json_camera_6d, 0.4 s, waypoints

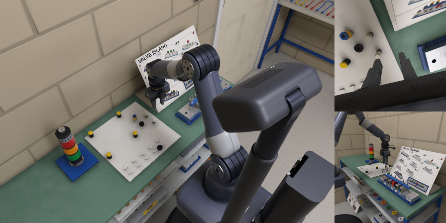R -44 -34 1324, 1 64 77, 76 -50 41, 36. Base. Camera 1904, 0 -65 -76
{"arm": {"position": [-0.044, -0.034, 1.324], "rotation": [-0.644, -0.581, 0.497, 0.765, -0.498, 0.408], "gripper": 0.036}, "base": [0.000, 0.000, 0.000]}

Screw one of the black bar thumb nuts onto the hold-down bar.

{"arm": {"position": [-0.118, 0.019, 1.328], "rotation": [-0.909, -0.315, 0.272, 0.416, -0.696, 0.586], "gripper": 0.036}, "base": [0.000, 0.000, 0.000]}
